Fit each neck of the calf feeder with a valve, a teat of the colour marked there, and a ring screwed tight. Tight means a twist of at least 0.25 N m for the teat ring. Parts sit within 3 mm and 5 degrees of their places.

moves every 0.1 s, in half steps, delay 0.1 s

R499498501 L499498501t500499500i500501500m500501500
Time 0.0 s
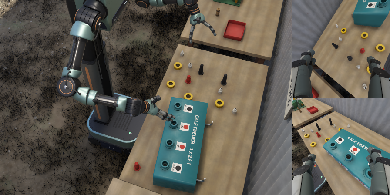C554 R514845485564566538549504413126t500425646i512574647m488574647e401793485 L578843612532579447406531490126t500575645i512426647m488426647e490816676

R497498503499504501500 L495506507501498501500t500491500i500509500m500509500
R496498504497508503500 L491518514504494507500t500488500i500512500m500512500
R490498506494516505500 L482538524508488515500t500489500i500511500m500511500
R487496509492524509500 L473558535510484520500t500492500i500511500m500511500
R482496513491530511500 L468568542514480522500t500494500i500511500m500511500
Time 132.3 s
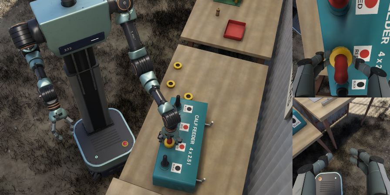C554 R386861459528577442410500457042t500469646i512529647m488529647e335805563 L521879453500600500592500460047t500532645i512469646m488468646e487804524

hold
hold
Lt500480494i500516496m500517496
L499498501500504500500t500493499i500505499m500506499
Lt500501500i500499500m500499500
L499496501499504499500t500502500i500498500m500498500
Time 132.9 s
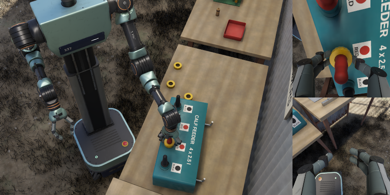C554 R386861459528577442410500457042t500469646i512529647m488529647e335805563 L521879454500600500588501452048t500533645i512469646m488468646e487804523

Lt500503500i500497500m500497500
L499496501500502500500t500503500i500496500m500496500
L499480501t500507500i500492500m500493500
L500462503
L500456503t500504500
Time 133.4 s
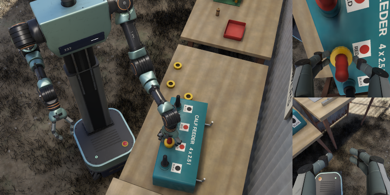C554 R386862459528577442410500457042t500469646i512529647m488529647e335805563 L521878453500600500587500450058t500538645i512463646m488463646e486805524

L500460503
L499476501
L499490501
hold
hold
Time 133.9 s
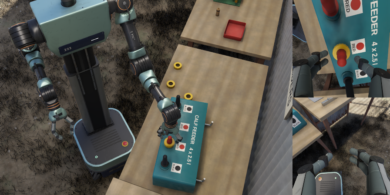C554 R386861459528577442410500457042t500469646i512529647m488529647e335805563 L520870454500600500587500450066t500542645i512459646m488459646e486806525

L509488513t500504500i500496500m500496500
L524476527t500505500i500495500m500495500
L539462543
L552448558
L557446573
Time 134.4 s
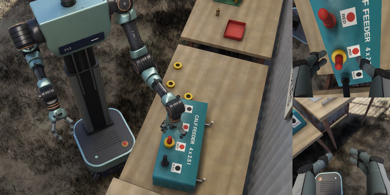C554 R385862459528577442410500457042t500469646i512529647m488529647e335805563 L527864460500600500587500450075t500546645i512455646m488455646e489808529

L557452575500498500500
L550462571500484500500
L538472560501470501500
L527482551501456501500
L522486542500448500500
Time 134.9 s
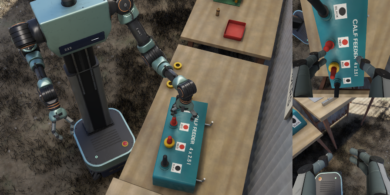C554 R386861459528577442410500457042t500469646i512529647m488529647e335805563 L540853478500600500594500465075t500546645i512454646m488455646e500810545

L519490542500446500500
L519490542500446500500
L519492545500444500500
L517496543500446500500
L517498543500446500500
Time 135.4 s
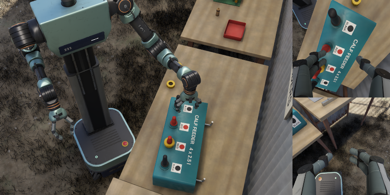C554 R386861459528577442410500457042t500469646i512529647m488529647e335805563 L546851490500600500599500516075t500546645i512454646m488455646e507809557

L517496546500446500500
L516498548501446501500
L516498548500444500500
L517498546500444500500
L517498546500444500500
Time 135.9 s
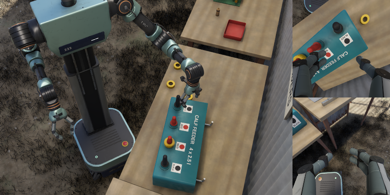C554 R386861459528577442410500457042t500469646i512529647m488529647e335805563 L551851502500600500577500563075t500546645i512454646m488455646e514806571

L516498548500444500500
L516498548500444500500
L517496546500446500500
L516498548500444500500
L514500546500444500500
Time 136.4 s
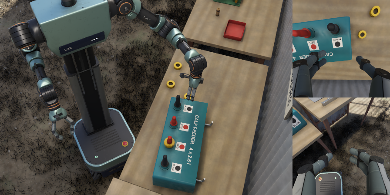C554 R386861459528577442410500457042t500469646i512529647m488529647e335805563 L556851515500600500535500593075t500546645i512454646m488455646e520798585

L513502545500444500500
L513504542500446500500
L511506539500446500500
L509510537500446500500
L508514536500444500500
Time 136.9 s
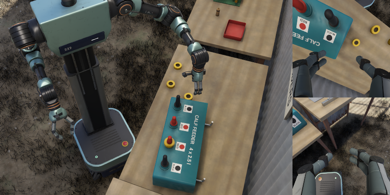C554 R386861459528577442410500457042t500469646i512529647m488529647e335805563 L560853527500600500484500599075t500546645i512454646m488455646e526787597

L506518537500446500500
L506526540500454500500
L503550548500474500500
L501576555500492500500
L494594551
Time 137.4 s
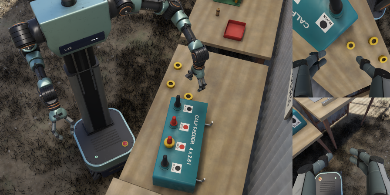C554 R386861459528577442410500457042t500469646i512529647m488529647e335805563 L562864538500600500448500586075t500546645i512454646m488455646e527779604

L486598539
L483602532
L483602529
L483598529
L484590527
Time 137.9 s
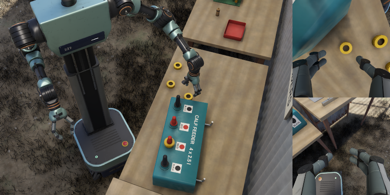C554 R386861459528577442410500457042t500469646i512529647m488529647e335805563 L559892549499600500448500586075t500546645i512454646m488455646e515795603

L487568522
L491544514
L495520507
hold
hold
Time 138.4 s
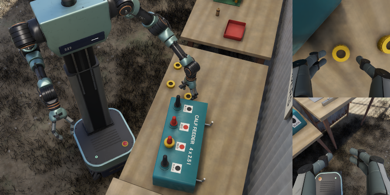C554 R386861459528577442410500457042t500469646i512529647m488529647e335805563 L557905553500600500449500586075t500546645i512454646m488455646e508804598

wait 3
L499496499
hold
L499498499
hold
hold
L500508500t500499500i500501500m500501500
L501518501t500494500i500504500m500504500
L500528503t500496500
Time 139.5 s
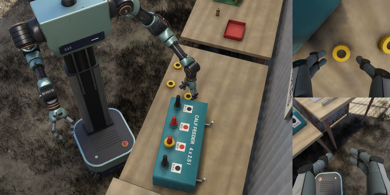C554 R386861459528577442410500457042t500469646i512529647m488529647e335805563 L557906553500600500448500586075t500546645i512454646m488455646e508804597

L499532501t500494500i500505500m500505500
L500528500499498499500t500486498i500512499m500512499
L499518499t500493500i500507500m500507500
L499508501500500500500t500489500i500512500m500512500
L499502501t500501501i500504501m500504501
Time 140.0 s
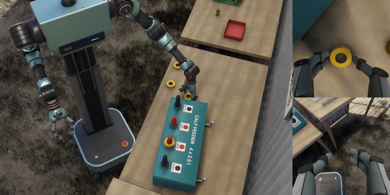C554 R386861459528577442410500457042t500469646i512529647m488529647e335805563 L558913553500600500448500585052t500534644i512465646m488465646e506808591

Lt500497500i500502500m500502500
Lt500486497i500508498m500508498
Lt500476493i500516496m500515496
L497500500t500474491i500519495m500519495
Lt500473491i500521495m500521495
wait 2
L497486500
